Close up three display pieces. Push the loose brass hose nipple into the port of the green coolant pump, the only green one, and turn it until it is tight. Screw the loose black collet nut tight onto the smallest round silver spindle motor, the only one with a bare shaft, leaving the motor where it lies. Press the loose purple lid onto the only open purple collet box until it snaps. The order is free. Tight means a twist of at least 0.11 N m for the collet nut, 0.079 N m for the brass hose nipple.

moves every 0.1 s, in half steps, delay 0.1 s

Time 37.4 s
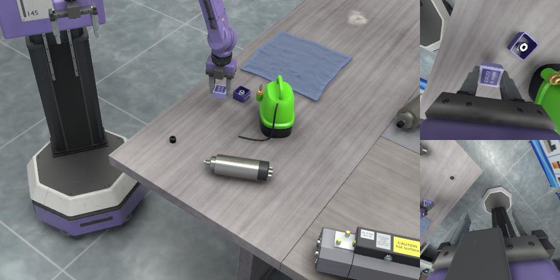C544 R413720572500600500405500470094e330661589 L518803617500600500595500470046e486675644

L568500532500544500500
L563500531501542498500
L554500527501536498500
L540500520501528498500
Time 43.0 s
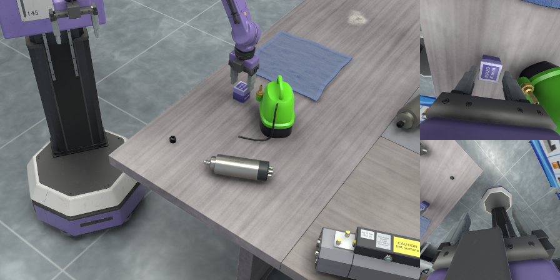C544 R413720572500600500405500470094e331661589 L533803625499600498581499441058e494680656

L431454441478464511500
L423464432475460515500
L418470429474458514500
L419476427472458512500
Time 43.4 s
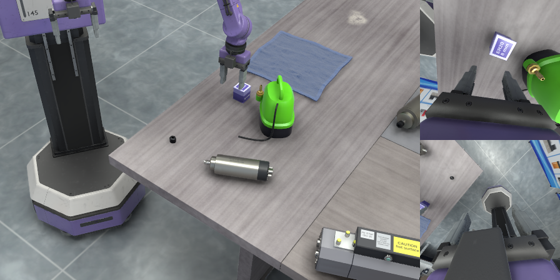C544 R413720572500600500405500470094e331661589 L524797617496599487590498456058e491675658

L419478427472458510500
L417482426470458509500
L417486426470458509500
L419492427469458506500
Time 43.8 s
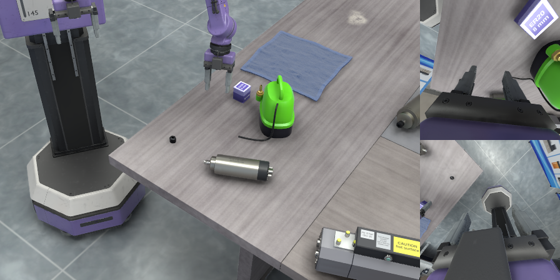C544 R413720572500600500405500470094e331661589 L511793605496595470598498479058e488671660

L422498427471458504500
L423504428470458501500
L425512429468458500500
L428520431468458497500
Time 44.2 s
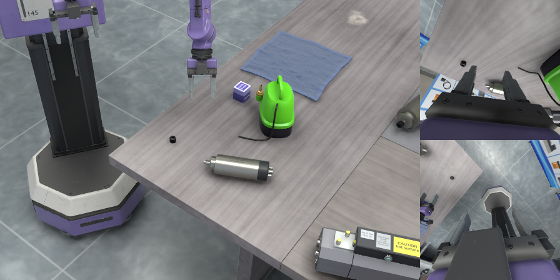C544 R413720572500600500405500470094e331661589 L497794591504588453600498506058e488672658

L430528433469458496500e535560463
L432534436470458494500
L435540439471458492500
L437542440470458491500
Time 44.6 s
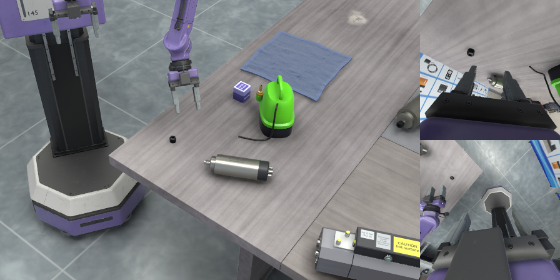C544 R413720572500600500405500470094e331661589 L486799581519579442596498529058e493682650

L440544442471458490500
L446538451474464492500
L456532462480472494500
L468522476487482498500
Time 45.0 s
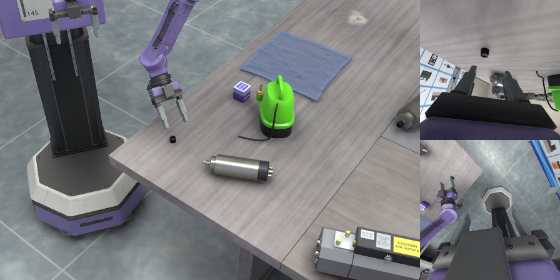C544 R413720572500600500405500470094e331661589 L477805572536569437587498549058e492695634

hold
hold
L498500499498500499500
hold
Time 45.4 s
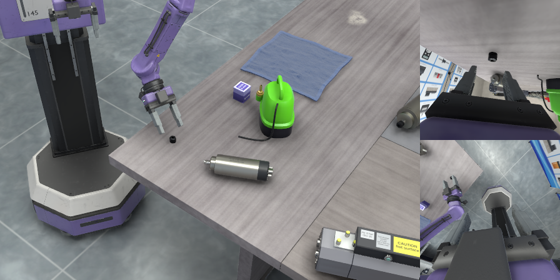C544 R413720572500600500405500470094e331661589 L475806571539567437585500553058e490698630

hold
hold
L500502500500504500478
L501506498500508500500
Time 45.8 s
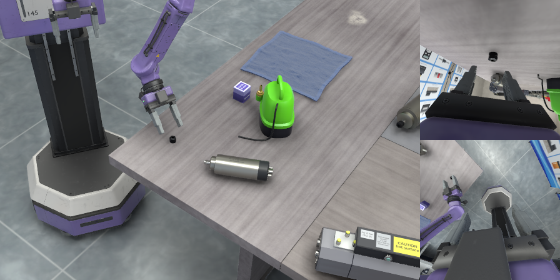C544 R413720572500600500405500470094e331661589 L475806571539567437585500552053e490698630

L504512498500518500500
L503518495500526500500
L505526493500534500500
L505532493500536500500e526524530
